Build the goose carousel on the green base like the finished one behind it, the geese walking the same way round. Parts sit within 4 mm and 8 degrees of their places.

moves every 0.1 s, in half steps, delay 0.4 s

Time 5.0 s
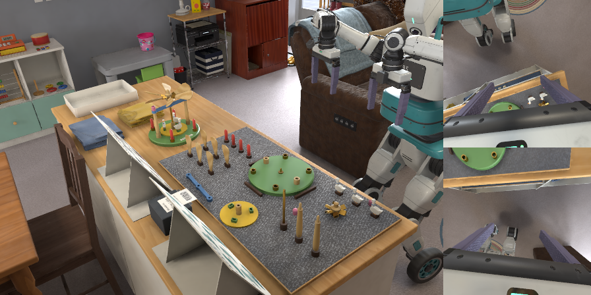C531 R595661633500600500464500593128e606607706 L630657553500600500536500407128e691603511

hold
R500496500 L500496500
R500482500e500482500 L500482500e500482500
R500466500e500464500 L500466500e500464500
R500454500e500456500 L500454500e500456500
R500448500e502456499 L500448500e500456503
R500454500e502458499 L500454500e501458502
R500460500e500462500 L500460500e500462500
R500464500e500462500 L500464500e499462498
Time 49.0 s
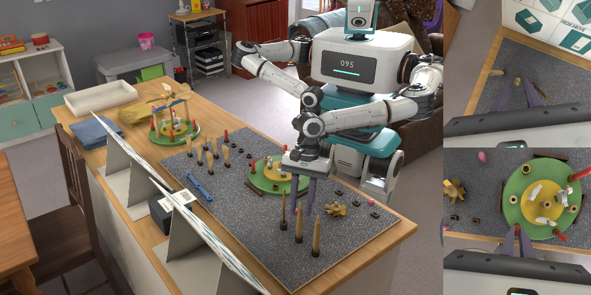C531 R566701550500600500444500583013e511607593 L543689467489597478410500543034e624617493

L500500500
hold
hold
hold
hold
R500496500 L500498500
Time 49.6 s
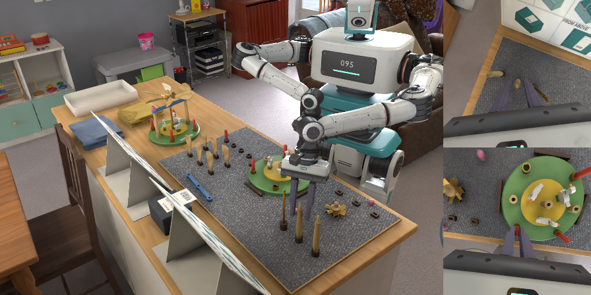C531 R566702550500600500444500583013e511607593 L543691467489597478410500543034e624618493

R500484500 L500488500
R500470500 L500474500
R500454500 L500464500
R496444505500500500503 L503456505500504500500
R476440524e484462543 L514442524500514500500
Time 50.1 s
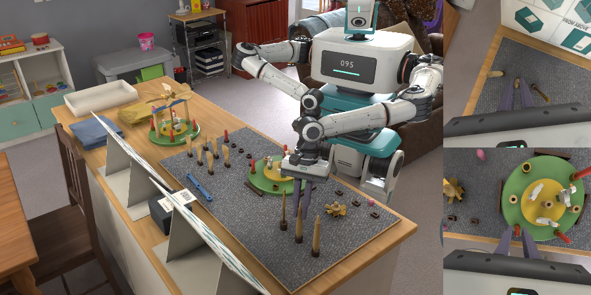C531 R566702550500600500444500583027e511607593 L543691467489597478410500543014e624618493

R453442545 L526430550499526498500
R437458564 L524434573499532498500
R427478573 L519446589502532499500
R422490577 L510458598502532499500
R422496577e473510619 L504464600502532499500
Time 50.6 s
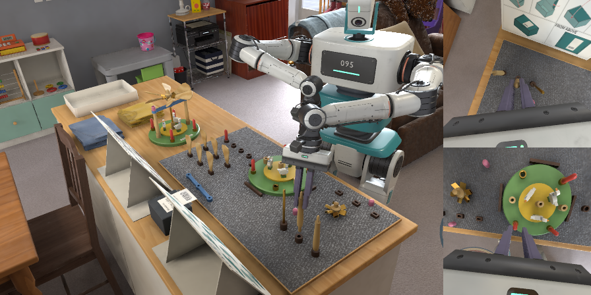C531 R564689552500600499444500583029e509600599 L544680469488597479412500548014e627612492

R422500577e484514621 L499468603502532499500
R422502577e493524622 L497472604502532499500
R422504577e503532623 L493476605502532499500
R422506577e515536619 L488480606502532499500
R419508576 L486486605502532499500
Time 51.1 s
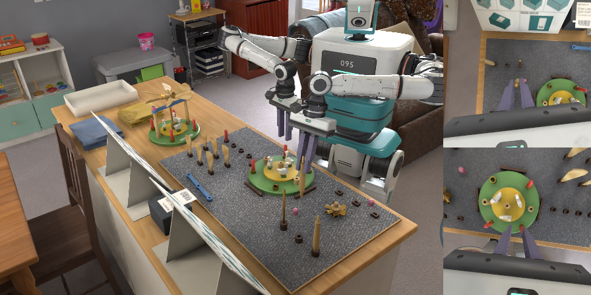C531 R544682571500600499444501583030e498600630 L548665493482597482431500572014e634603490

R419510576 L483490605500532500500
R419512576 L480494607500532500500
R422514577 L476500605500532500500
R421516575 L472508603500532500500
R419520576 L471514601503532500500
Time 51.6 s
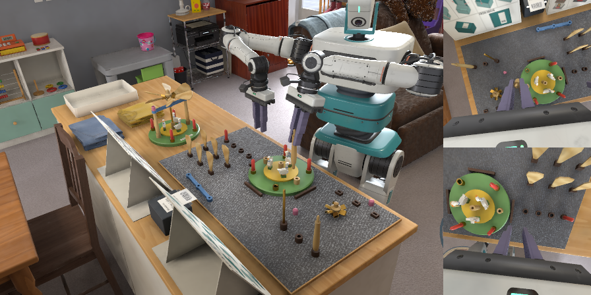C531 R520684595501600499444502583030e502612671 L545658525478597490459500591014e624599497

R421526575 L466526597503532500500
R427532570 L461538591500532500500
R447538549 L458556576500532500500
R469538529 L459568560501530502500
R486524512e503506500 L468564535501524502500
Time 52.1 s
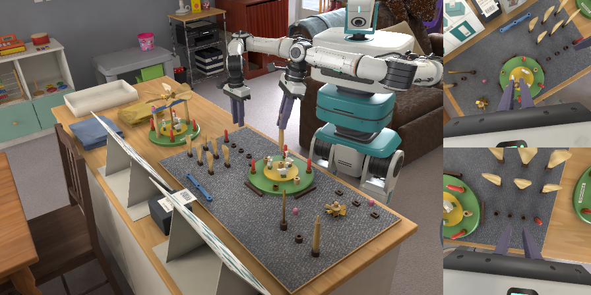C531 R500688613501600499444501583030e512622688 L539660551476597496486501599014e612599506

Re500508497 L482550513501518502500
R499500498501500502500 L492528503500510503500
hold
L500500500500500500500
hold
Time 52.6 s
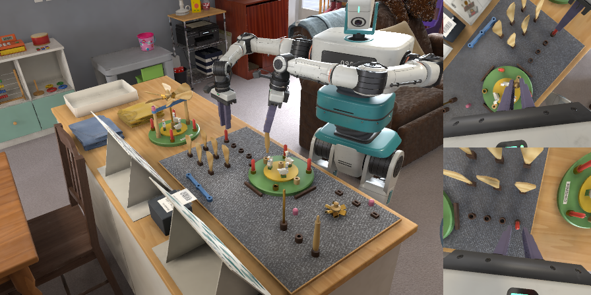C531 R488697625500600499444501583030e518626694 L528675570477597503515501599014e600608518

L500500497
L503504498
R500504500 L504508499
R499528498 L503518500
R497550500 L500526500
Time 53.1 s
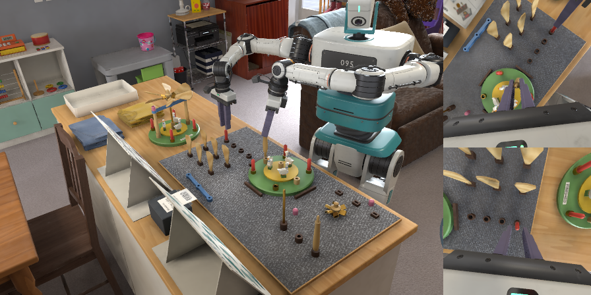C531 R488697625500600500444500583030e518626694 L527678571476597504519501598014e599610518

R497548500 L500530500
R500532500 L500528500
R500516500 L500518500
hold
hold
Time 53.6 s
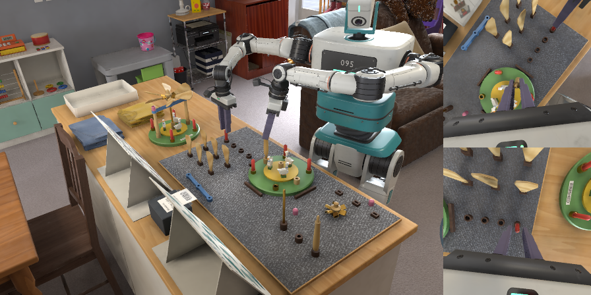C531 R488702625500600500444500583030e517625693 L527682571476597504519501598014e599612517

R500500500500500500471 L500500500500500500516
hold
hold
hold
hold
hold
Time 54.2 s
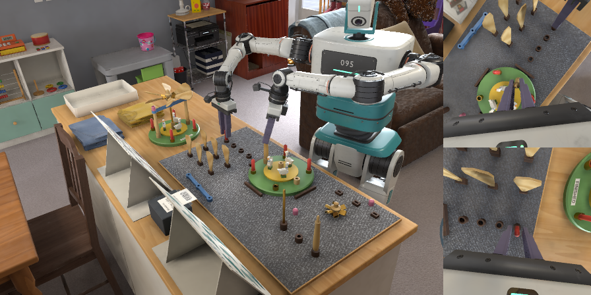C531 R488707625500600500444500583030e516625693 L527686571476597504519501598014e599614517

R500496500 L502496499
R500476500 L506478498
R503452493 L510458498
R516440467 L515438497
R530438435 L519426492502500499504
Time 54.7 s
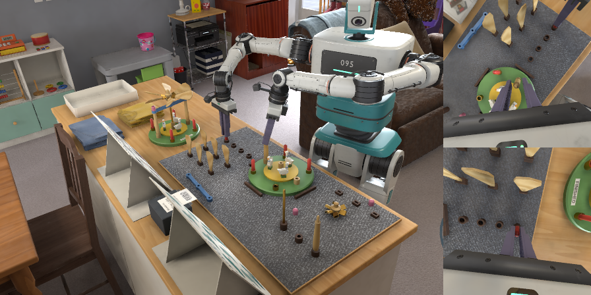C531 R488707625500600500444500583013e516625693 L527686571476597504519501598030e599614517

R536446416 L523432460500492497500
R541456408 L527446427500484497500
R543462404 L526462408500480497500
R543468404 L524476402500480497500
R543474404 L522484399502482496500
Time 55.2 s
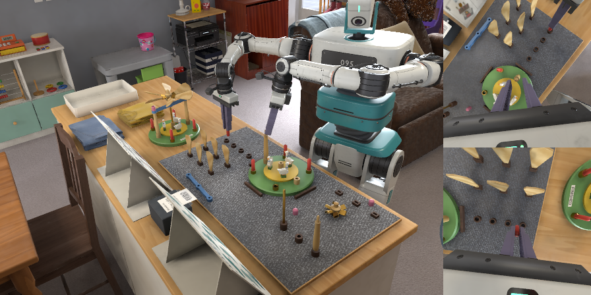C531 R491694617499600500444500583013e513623689 L531673570476597504519500598030e602607515

R543476401e469456400 L521490397501482494500
R545480400e477460394 L521494397499480496500
R543484401e485466395 L520496396499480496500
R543492401e493474393 L520498396499480496500
R544496399e500480392 L520502396500480497500
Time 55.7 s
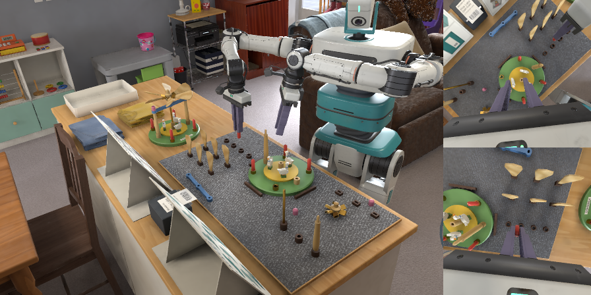C531 R504684588500600501444499583013e498608660 L539662542478598501500499600034e618603500

R545504400e509486391 L520504396500480497500
R545510400 L518506397498482497500
R543518401 L518508397498482497500
R543528404 L517508398500480497500
R541540408 L515510396500480497500
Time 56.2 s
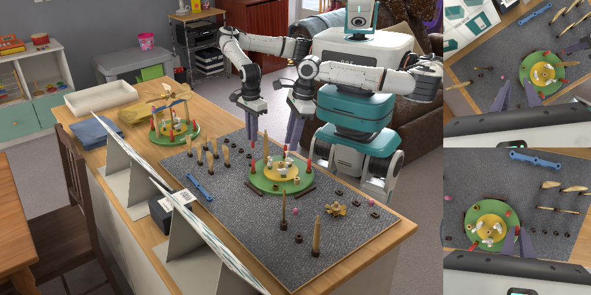C531 R516681563500600501444499583013e497602635 L544662516481598498483498598034e627604494

R536550416 L518514397499480496500
R525550438 L518518397499480496500
R512544465 L515518399499482498500
R502526486e506508488 L514522402499482498500
R500508497 L514528405498482497500
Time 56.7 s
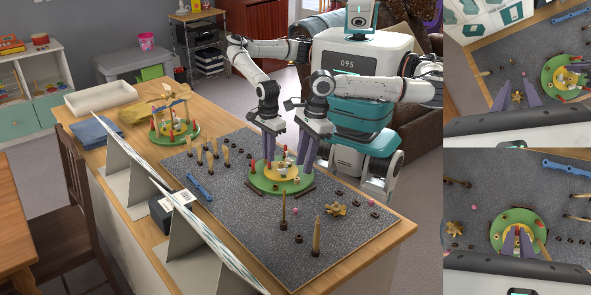C531 R529687537500600501444499583013e504605605 L549664487485599496465498594034e634607490

L510530427498484497500
L505528455499488498500
L501518477
hold
hold
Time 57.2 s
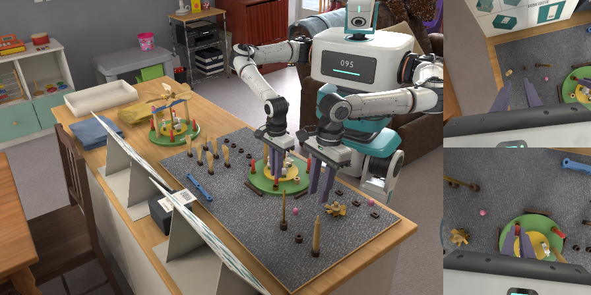C531 R533696527500600500444500583013e508609596 L554670459489599494448499586034e631610490

hold
R496504498 L496526501
R495508496 L490552500
R498516497 L492564499
R500520500 L493558497
